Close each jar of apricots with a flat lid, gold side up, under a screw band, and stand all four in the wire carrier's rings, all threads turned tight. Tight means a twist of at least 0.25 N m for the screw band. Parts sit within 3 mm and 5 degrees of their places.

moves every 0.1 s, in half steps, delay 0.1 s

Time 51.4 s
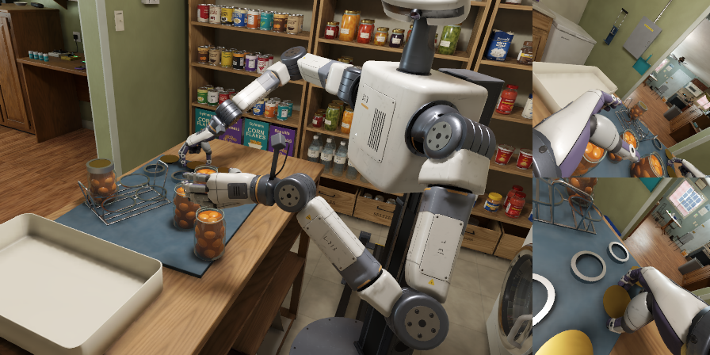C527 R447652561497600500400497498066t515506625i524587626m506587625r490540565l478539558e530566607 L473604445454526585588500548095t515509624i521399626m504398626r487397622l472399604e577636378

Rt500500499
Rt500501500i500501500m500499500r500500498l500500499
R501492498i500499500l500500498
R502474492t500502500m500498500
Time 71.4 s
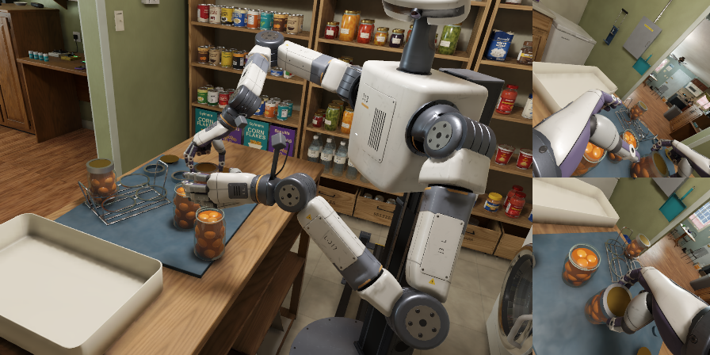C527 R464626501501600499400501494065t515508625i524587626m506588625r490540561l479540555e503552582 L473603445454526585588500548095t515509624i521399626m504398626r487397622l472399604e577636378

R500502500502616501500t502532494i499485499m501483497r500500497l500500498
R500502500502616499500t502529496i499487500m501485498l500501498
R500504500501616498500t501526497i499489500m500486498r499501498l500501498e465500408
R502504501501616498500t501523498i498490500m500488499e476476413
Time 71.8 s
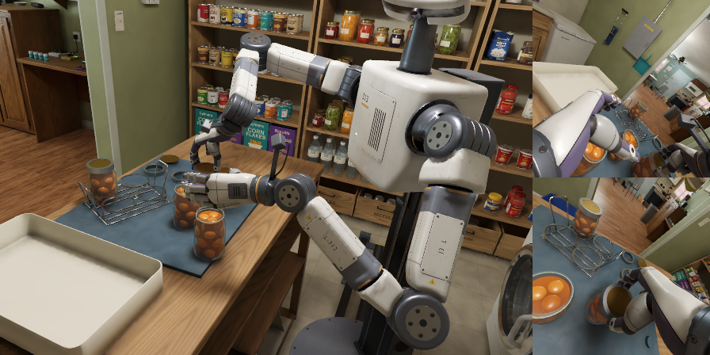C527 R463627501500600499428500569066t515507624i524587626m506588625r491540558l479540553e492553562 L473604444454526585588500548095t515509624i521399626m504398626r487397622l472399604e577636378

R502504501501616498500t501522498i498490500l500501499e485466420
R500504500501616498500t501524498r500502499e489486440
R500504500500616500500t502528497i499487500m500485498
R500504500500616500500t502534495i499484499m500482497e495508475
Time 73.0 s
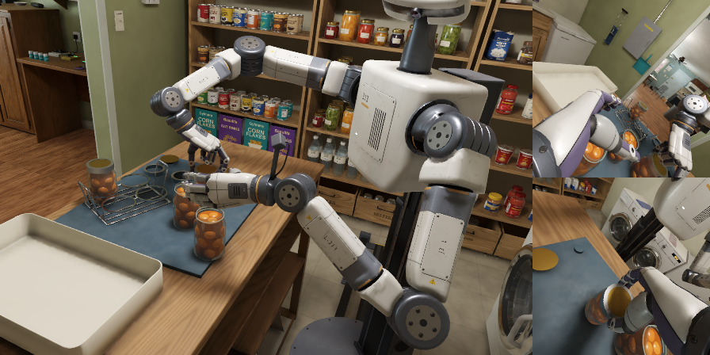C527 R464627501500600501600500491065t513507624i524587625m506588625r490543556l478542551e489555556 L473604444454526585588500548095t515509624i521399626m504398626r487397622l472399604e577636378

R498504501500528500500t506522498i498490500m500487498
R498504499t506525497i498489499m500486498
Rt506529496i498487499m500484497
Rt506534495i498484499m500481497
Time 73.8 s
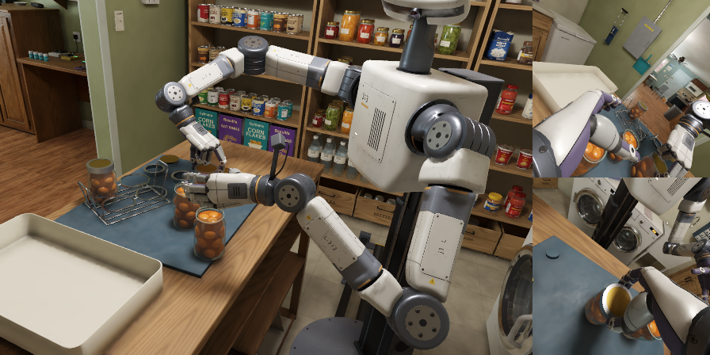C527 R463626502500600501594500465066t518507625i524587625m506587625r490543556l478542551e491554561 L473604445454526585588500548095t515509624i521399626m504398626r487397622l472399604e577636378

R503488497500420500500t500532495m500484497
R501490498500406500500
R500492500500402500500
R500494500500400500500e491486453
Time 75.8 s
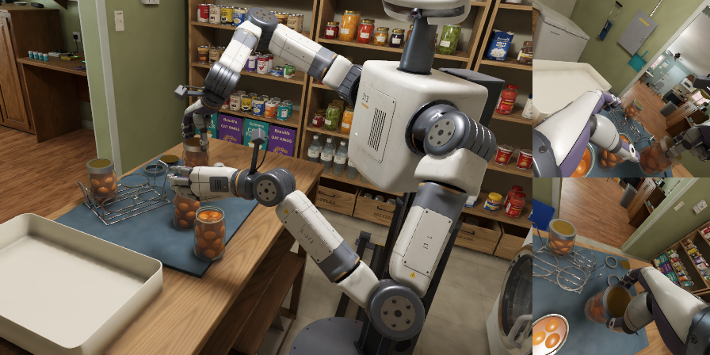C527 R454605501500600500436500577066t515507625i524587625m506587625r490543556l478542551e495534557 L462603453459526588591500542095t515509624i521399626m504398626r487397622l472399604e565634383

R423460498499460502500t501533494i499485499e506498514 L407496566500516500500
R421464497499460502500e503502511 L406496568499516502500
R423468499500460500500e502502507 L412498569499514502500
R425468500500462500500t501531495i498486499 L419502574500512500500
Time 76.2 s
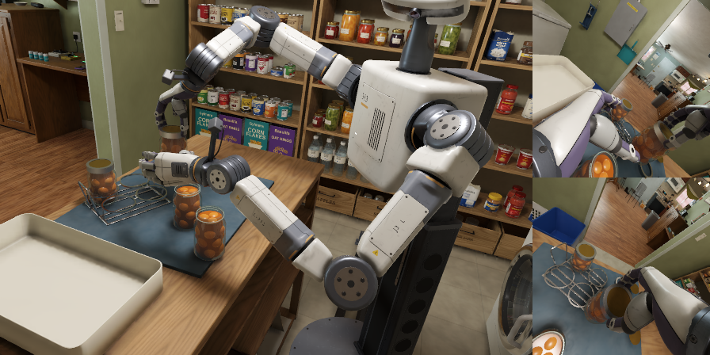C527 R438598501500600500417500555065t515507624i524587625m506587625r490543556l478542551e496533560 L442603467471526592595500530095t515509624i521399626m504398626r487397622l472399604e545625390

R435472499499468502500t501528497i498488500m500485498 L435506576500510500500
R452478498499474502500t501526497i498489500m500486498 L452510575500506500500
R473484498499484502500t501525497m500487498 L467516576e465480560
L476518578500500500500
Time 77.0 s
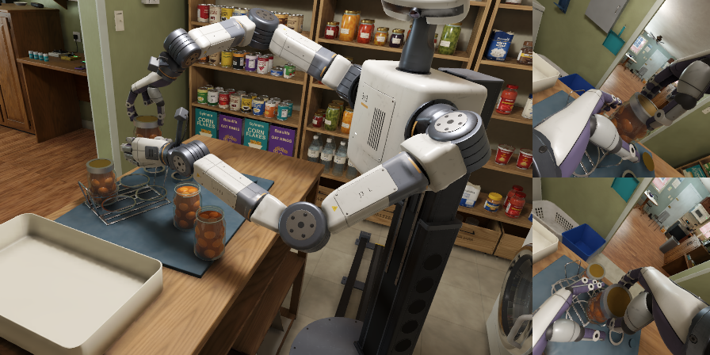C527 R423592501500600500405500532066t515507624i524587626m506588625r490543556l478542551e496534560 L424608498478526594597500523095t515509624i521399626m504398626r487397622l472399604e526613413

Rt502530496i498486499m500484497
Rt502534494i498484499m499482496
Rt502536494i498483499m499481496
hold
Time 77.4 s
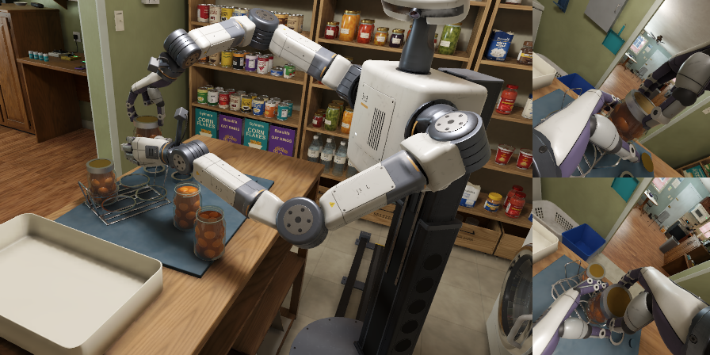C527 R423592501500600500405500532066t515507624i524587626m507588625r490543556l478542551e496535560 L423609500478526594597500523095t515509624i521399626m504398626r487397622l472399604e525612414

Rt502535494i498484499m500482497
Rt502533495i498485499m501483497
R502494499
Rt502531495i498486499m501484497
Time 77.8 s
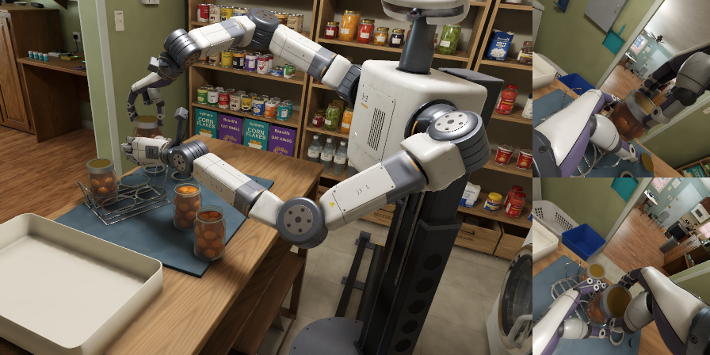C527 R423592501500600500405500532066t515507625i524587626m506588625r490543556l478542551e496535560 L423609500478526594597500523095t515509624i521399626m504398626r487397622l472399604e525612414

R502494499t502533495i498485499m500483497
R502494499
hold
hold
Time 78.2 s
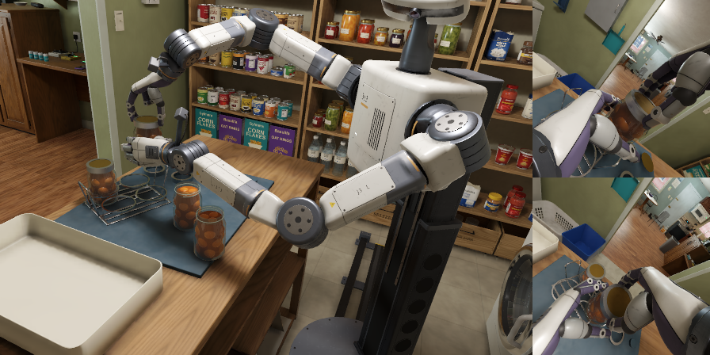C527 R423592501500600500405500532066t515507625i523587626m506588625r490543556l478542551e496535560 L423609500478526594597500523095t515509624i521399626m504398626r487397622l472399604e525612414

L499498502t500496501i500501500m500503500r500504500l500502501
L497498503t500490501i500507500m500509500r500510500l500507503e492490498
Lt500488500i500508499m500511500r500512500l500509504e492490498
L499500502t500491500i500506499m500511500r500512500
Li500507499m500505500r500505500l500508502
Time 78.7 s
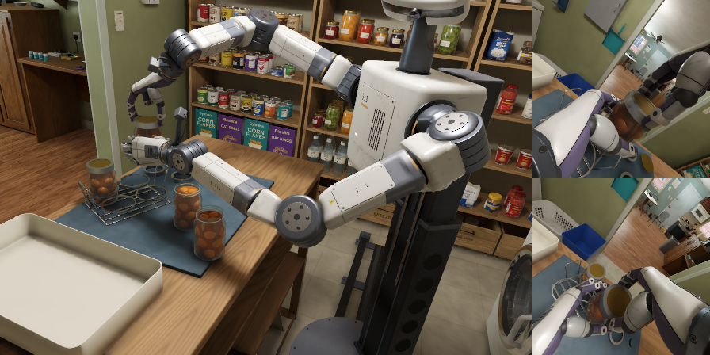C527 R423592501500600500405500532066t515507625i523587626m506588625r490543556l478542551e496535560 L423609500478526594597500523078t515500625i521407626m504406626r487406622l472405607e524611414

Lt500505500i500504500m500505500r500499500
Li500504500m500499500
Lt500493500m500501499r500501500l500502500
Lt501475500i500510500m500505499r501503500l500501500
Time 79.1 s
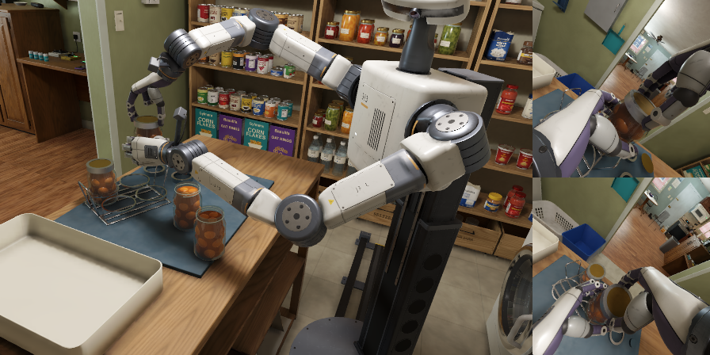C527 R423592501500600500405500532066t515507625i523587626m506587625r490543556l478542551e496535560 L423609500478526594597500523076t515503625i521413626m504411626r487409622l472413609e524611414

Lt502460496i499518499m500510499r501505500
L502498499t502459494i499521498m500513499r500506500
R502494499500504500500 Lt503459493i499522497m500514498l500501500
R504494499500522500500t502534494i499484499 Lr500507500
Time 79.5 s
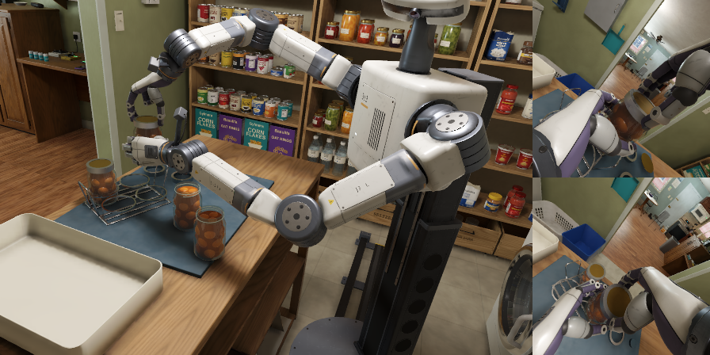C527 R423592501500600500405500532066t515507625i523587626m506588625r490543556l478542551e496535560 L423609500478526594597500523068t515496625i521414626m504411625r487410622l472414609e525611414

R502494501500538500500
R502494499500530500500 Li500521498
Rt508531495i497486499 Lt502460494i500520498m501512499
Rt511529496i497487499m499483497 Lt502462495i500519498
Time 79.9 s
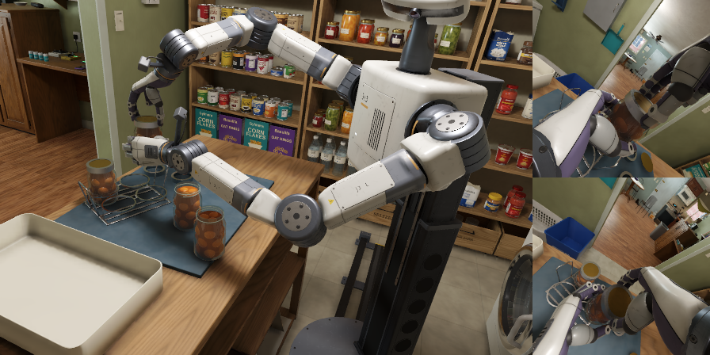C527 R423592500500600500412500548065t509508624i525587626m508588625r490543556l478542551e495534556 L423609500479526594598500522068t515497625i521415626m504412625r487411622l472415609e524610414

Rt512528497 Lt502464496i499518499m500511499l500501501
Rt512527497i496488499m498484497 Lt502473498i499513499m500508499r500504500
Rt511526497i496489499m498485497 Lt500491500i500505500m500503500r500501500l500501500
Rt511526497 Lt500501500i500499500m500499500r500499500l500499499
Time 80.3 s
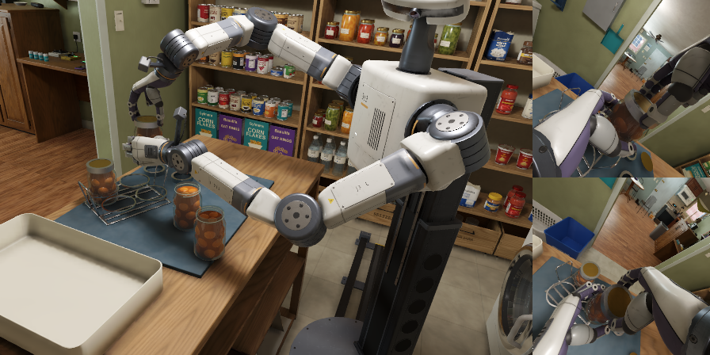C527 R423592501500600500412500548065t512507624i525587626m507588625r490543556l478542551e495534556 L423609500479526594598500522069t515497624i521414626m504412625r487410622l472415609e524610413

Rt511526497 Lt500503500i500497500m500497500r500497500l500497499
Rm500486498 Lt501504500i500495500m500495500r500495500l500493499
Rt502531496i498487500m500486498 Lt501507500i500489500m500491500r500492500l500490497
Rt497531495m500486497 Lt501504500i500489499m500493500r500494500l501493498
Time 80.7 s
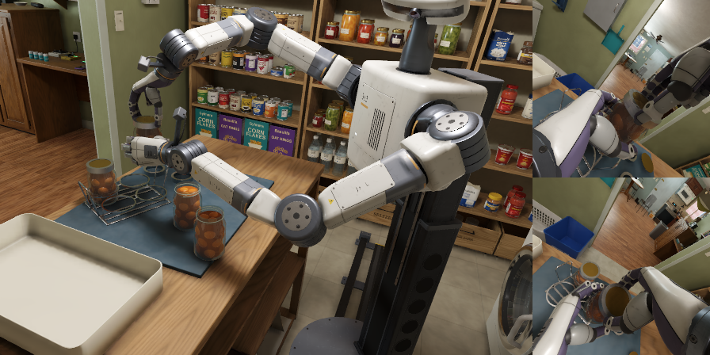C527 R423592501501600500413501549066t522506625i522587625m506586625r490543556l478542551e495534556 L423609500478526594597500522078t515502624i521409626m504407626r487406622l472409608e524610413

Ri499486499 Lt500501500i500494499m500497499r500497500l500496499
Rt496532495i499484499m501484497 L503498497t500503500i500495500m500495500r500495500l500495498
R502494501 L506492479t500504500l499495498
R499494502t498531495m501484497 L514486454
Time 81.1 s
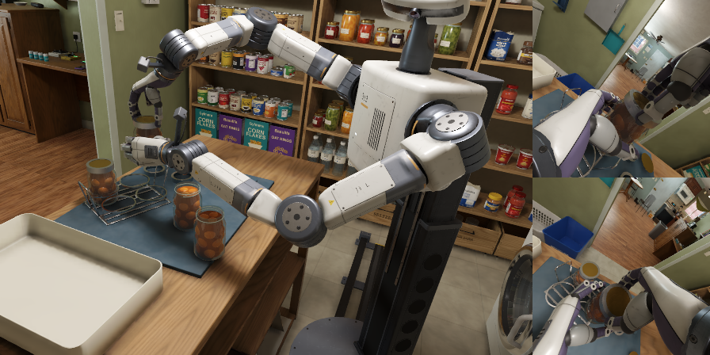C527 R423592501500600500413500549065t519507625i523588626m505587625r490543556l478542551e495534556 L423609500478526594597500523093t515507624i521398625m504400625r487399622l472401605e525611414

R484494512t498530495i499486499m501485497 L521480423l500498499
R468494524 L531476405
R447494538t498528496m501486497 L545478399500500500500e538510403
R435494547i499487499 L559484401500498500500e551514403
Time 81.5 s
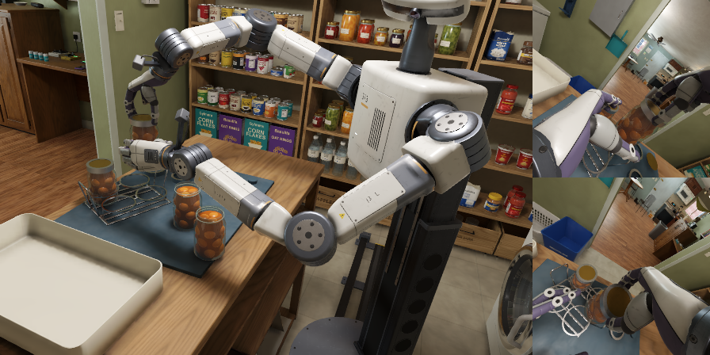C527 R418592504501600500413501549066t516507625i523587625m506587625r490543556l478542551e494535556 L428605483478526594597500523095t515509624i521399626m504398626r487397622l472399604e528613401

R440494545499498502500t500527497i499488500 L572490409500496500500e563522410
R456494535 L580496416
R478494518t501526497m500486498 L588500418500498500500
L588500418502496501500
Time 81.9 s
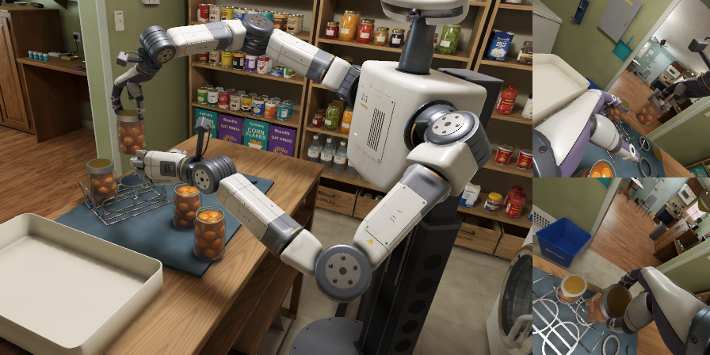C527 R407593513500600499412501548066t515507625i523587626m506588625r490543556l478542551e493538555 L442603464475526593597500526095t515509624i521399626m504398626r487397622l472398604e541617382

Rt501532495i499485499m500483497 L588500418502496501500
Rt501535494i499484499m500482496 L587500420500496500500
Rt501536494i499483499 L585500419500496500500e596482425
L585500421500496500500e601470424
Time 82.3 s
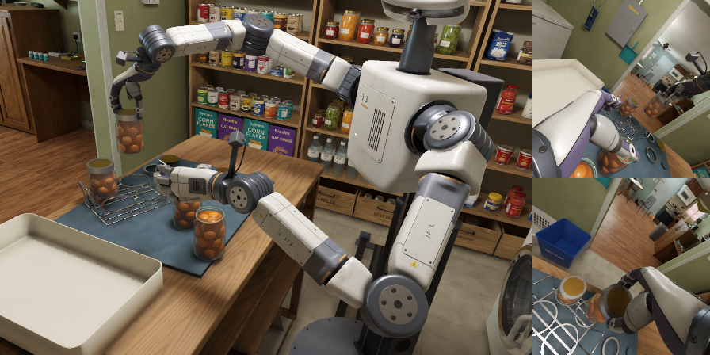C527 R407592512500600500412500548065t515507624i524587626m506588625r490543556l478542551e493539555 L460603447471526592595500530095t515509624i521399626m504398626r487397622l472398604e559620367

Rt502534494i498484499 L585500421
Rt502532495i498485499m501483497 L582502423502496501500
Rt502531495i498486499m501484497 L568500435
Rt502530496 L549500454500498500500
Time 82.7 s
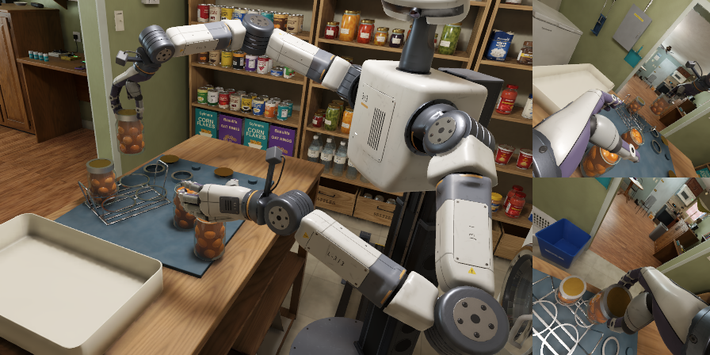C527 R407592512500600500412500548065t514507625i524587626m506588625r490543556l478542551e493538555 L477604431468526591594500533095t515509624i521399626m504398626r487397622l472398604e580612353

Ri498487499m500485497 L527498475
Rt503529496
Rt503532495i498486499m500484497 L502500501
hold
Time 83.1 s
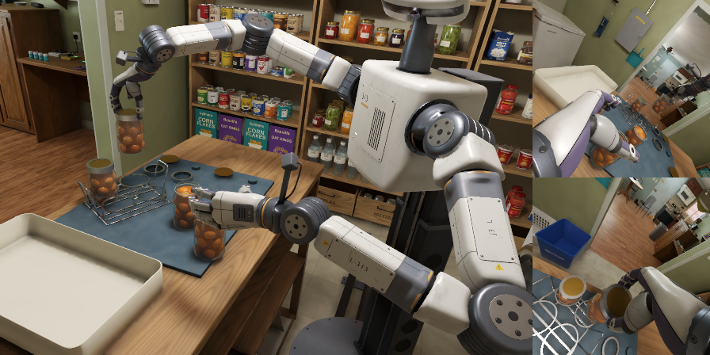C527 R407592513500600500412500548066t515507625i524587626m506588625r490543556l478542551e493538555 L481604426468526591594500533095t515509624i521399626m504398626r487397622l472398604e589606348

hold
hold
Rt501531495
Rt501530496i498487499m500485497
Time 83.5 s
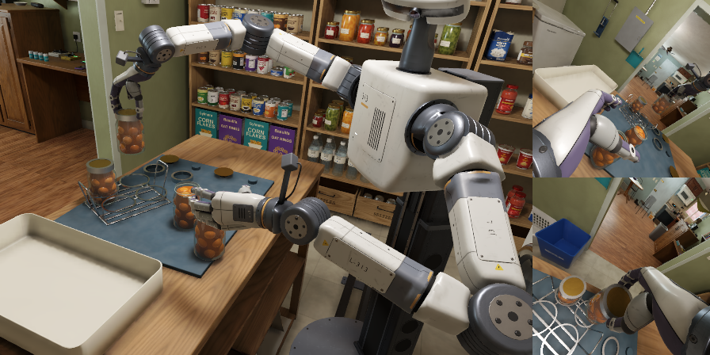C527 R407592513500600500412500548066t515507625i524587626m506587625r490543556l478542551e493538555 L481604426468526591594500533095t515509624i521399626m504398626r487397622l472398604e589606348

R502500501t501529496
R502520499501500498500t501528496
R502546499i499488500
R502570499501500496500m500486498
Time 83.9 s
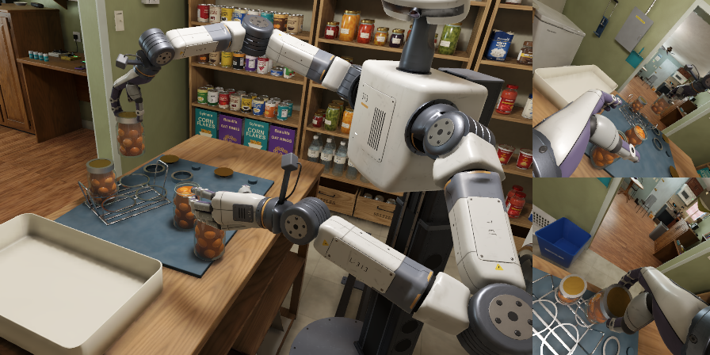C527 R407596512501600500412501548066t515507625i523587625m506587625r490543556l478542551e492539555 L481604427468526591594500533095t515509624i521399626m504398626r487397622l472398604e589606348

R502582501t501527497
R502576501t501528496i498487499m500485497
R502562501t501530496i498486499
R502552499
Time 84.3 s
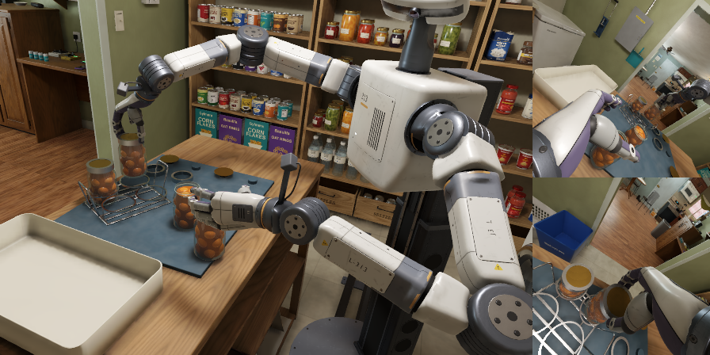C527 R407612513502600500412502548066t515507625i524587626m506588625r490543556l478542551e490546554 L481604427468526591594500533095t515509624i521399626m504398626r487397622l472398604e589606348

R502546499t501531495m501484497
R502538501t501533495i498485499m501483497
R502528501t501532495
R502520501t501531495i499486499m500484497
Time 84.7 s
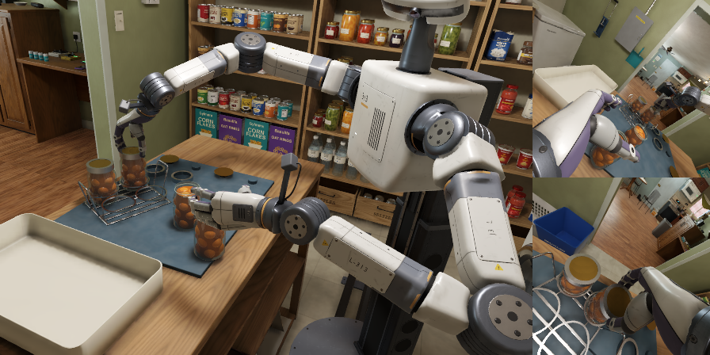C527 R407623513502600500412502548066t515507625i523587626m507588625r490543556l478542551e489552554 L481604426468526591594500533095t515509624i521399626m504398626r487397622l472398604e589606348

R502516499t500520498i499491500m500489498
Rt500505500i500498500m500497500
Rt500499500i500502500m500502500
Rt500497500i500504500m500504500
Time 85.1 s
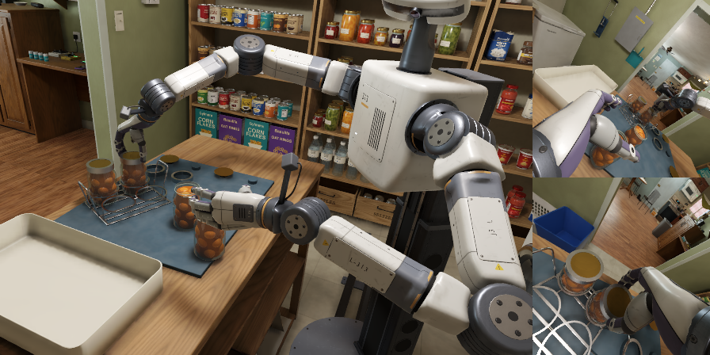C527 R407626512502600500412501548068t515506624i524588625m506588625r490543556l478542551e489554553 L481604427468526591594500533095t515509624i521399626m504398626r487397622l472398604e589606348

R500500500t500493500i500507500m500507500r500500501l500500501
Rt500492500i500507500m500507500r500499502l501498503
Rt500496500i500503500m500503500r500498506l500499503
Rr500499504l500498505
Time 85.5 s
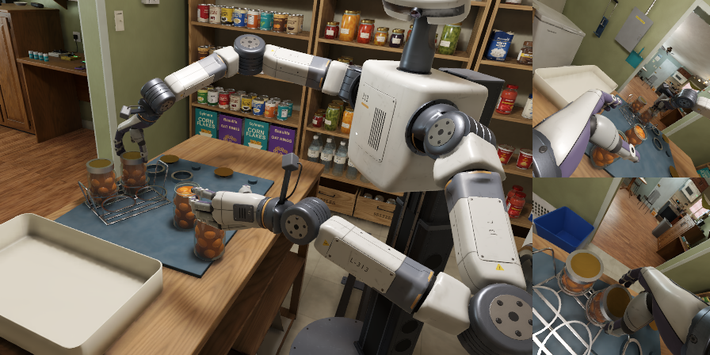C527 R407626512502600500412502548083t515498624i524595626m506596625r490542558l479541553e489553553 L481604426468526591594500533095t515509624i521399626m504398626r487397622l472398604e589606348

Rt500502500i500499500m500499500
Rm500499500r500500502l500500503
Rl501500502
Rr500500502
Rr500500502
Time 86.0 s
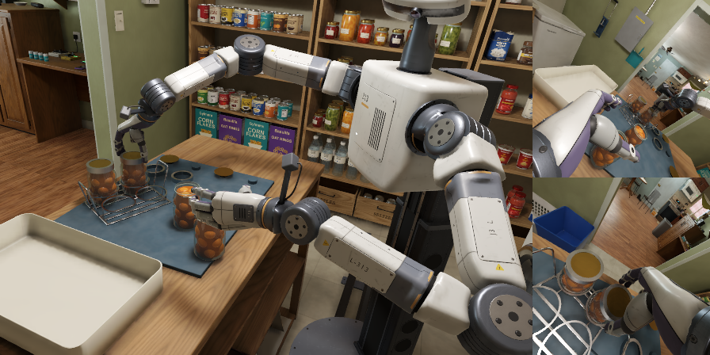C527 R407626512502600500412502548081t515499624i524595626m506595625r490541563l478540558e489554553 L481604426468526591594500533095t515509624i521399626m504398626r487397622l472398604e589606348

Rr500500502l500500501
Rr500500502
R499500502
Rr500499501
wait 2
R501478504i500499500
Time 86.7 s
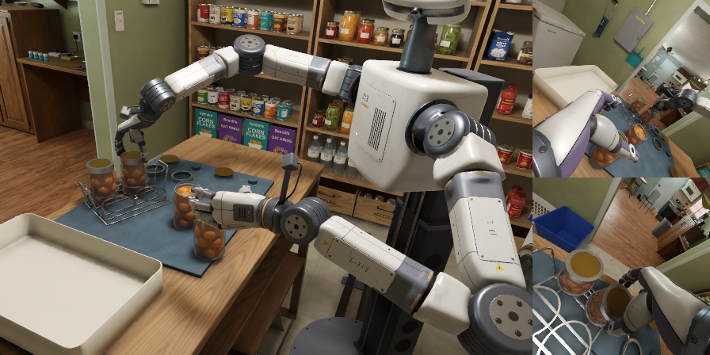C527 R407626513502600500412502548080t515499624i524595626m506595625r490540566l478539559e489554553 L481604426468526591594500533095t515509624i521399626m504398626r487397622l472398604e589606348

R502458515e510472516
R511460547
R520482579499500502500
R524512599
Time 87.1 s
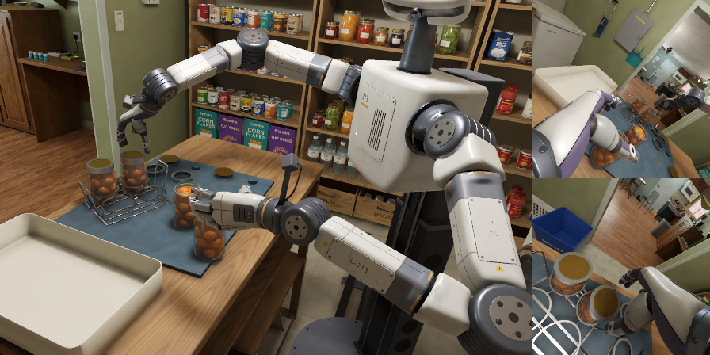C527 R408620519502600500412501548080t515499624i524594626m506595625r490540566l478539559e490550557 L481604426468526591594500533095t515509624i521399626m504398626r487397622l472398604e589606348

R525536604499502502500
R524550601
R524556599
R525558597502500501500e540534567
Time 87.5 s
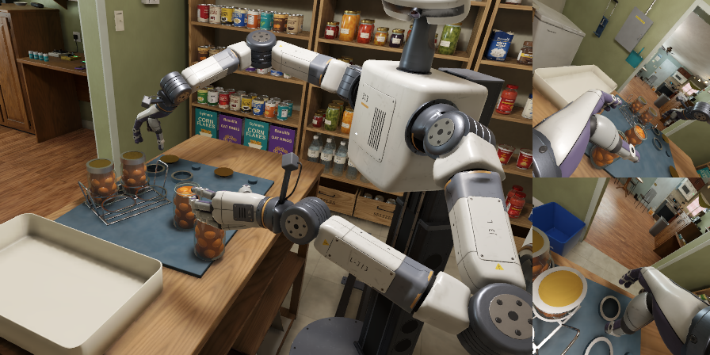C527 R414628543500600500413500549080t515499624i524594626m506595625r490540566l478539559e500553577 L481604426468526591594500533095t515509624i521399626m504398626r487397622l472398604e589606348

R525558597501500502500e540542562
R523554597e541534556
R520552592e537524545
R517542574e531518535
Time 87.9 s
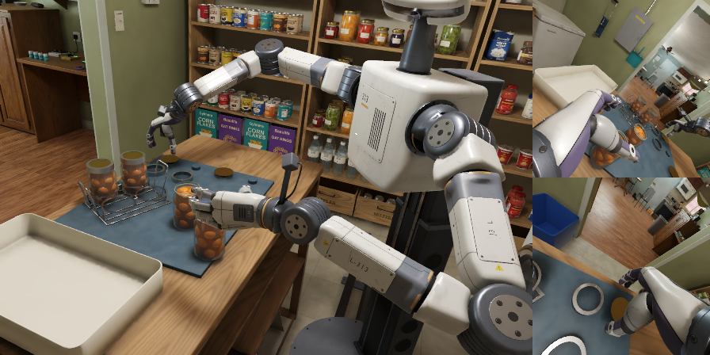C527 R418639561499600501413499549080t515499624i524594626m506595625r490540566l478539559e506559587 L481603427468526591594500533095t515509624i521399626m504398626r487397622l472398604e589606348

R515532555499502502500e520514523
R508516530
hold
R500500500
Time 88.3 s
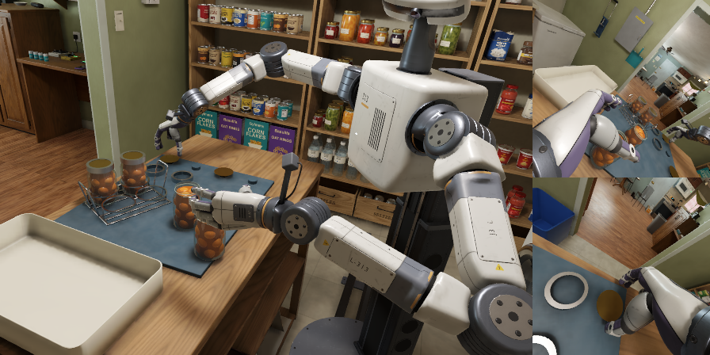C527 R421644570498600500413499549080t515499624i524594626m506595625r490540566l478539559e511562592 L481604427468526591594500533095t515509624i521399626m504398626r487397622l472398604e589606348

hold
hold
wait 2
R499516498
R499530498502500501500
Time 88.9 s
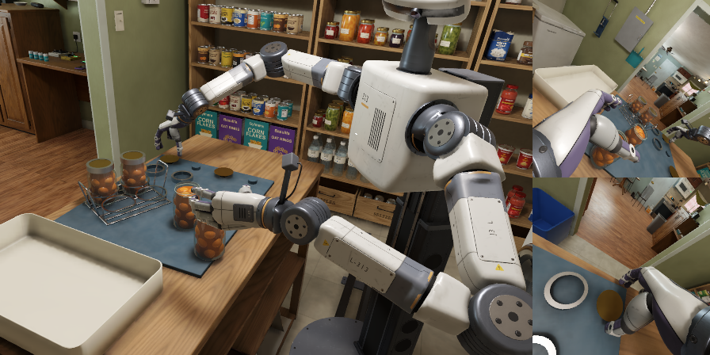C527 R421644570499600500413499550080t515499624i524594626m506595625r490540566l478539559e511562592 L481604427468526591594500533095t515509624i521399626m504398626r487397622l472398604e589606348

R501540498
R501536498
R502522501
R500508500
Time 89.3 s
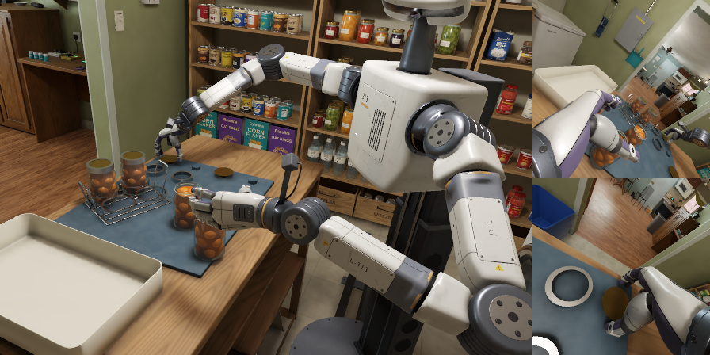C527 R421651570498600501413498550080t515499624i524594626m506595625r490540566l478539559e509564591 L481604426468526591594500533095t515509624i521399626m504398626r487397622l472398604e589606348

hold
Rt500505500i500496500m500495500
hold
Ri500496500m500495500
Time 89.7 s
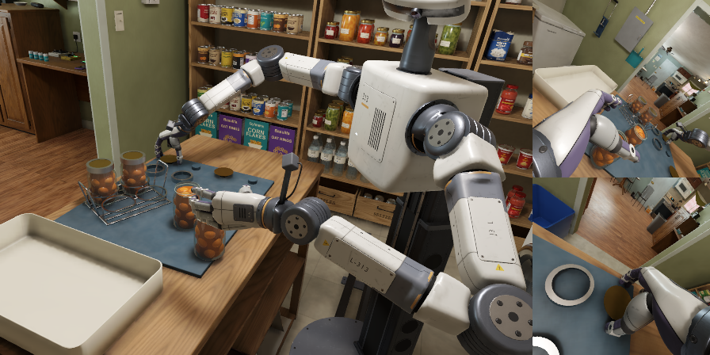C527 R421652570498600501413498550078t515500625i524593626m506593625r490540566l478539559e509565590 L481604426468526591594500533095t515509624i521399626m504398626r487397622l472398604e589606348

Rt500504500i500496500m500495500
Rt500504500i500496500m500495500
Rt500501500i500501500m500499500
Rt500501500i500499500m500499500r500500499
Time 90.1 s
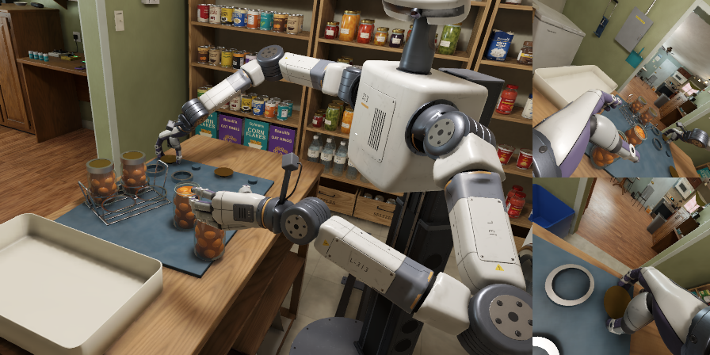C527 R421652570498600501413498550066t515506624i524587626m506587625r490540566l478539559e509565590 L481604426468526591594500533095t515509624i521399626m504398626r487397622l472398604e589606348

Rt500502500l500500499
Rr500501498
hold
Rm500498500
Rl501500499
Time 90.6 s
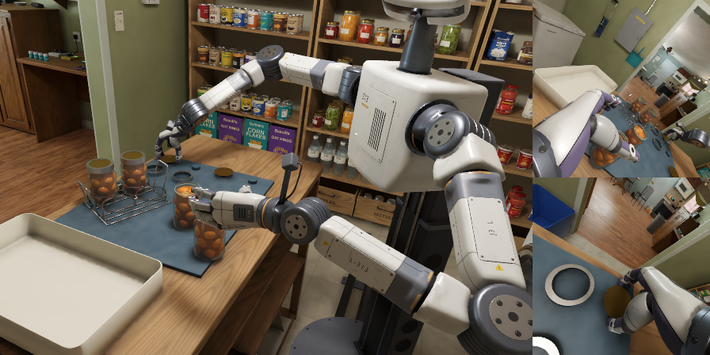C527 R421652570498600501413498550065t515507624i524587626m506586625r490541564l478539558e509565590 L481604426468526591594500533095t515509624i521399626m504398626r487397622l472398604e589606348

hold
R500496500
R500476500500498500500
R502452494500496500500
R508428480500492500500
R514414460501490498500
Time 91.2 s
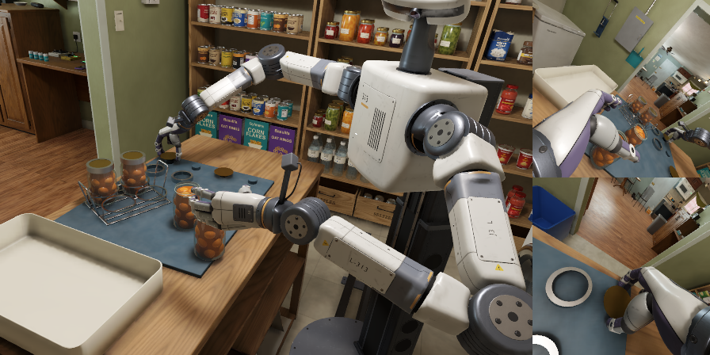C527 R421646569498600501412498548065t515507624i524587626m506586625r490541564l479539558e511562593 L481604427468526591594500533095t515509624i521399626m504398626r487397622l472398604e589606348

R522418436500490500500
R529434417500488500500
R534452404500488500500
R535464400501488498500
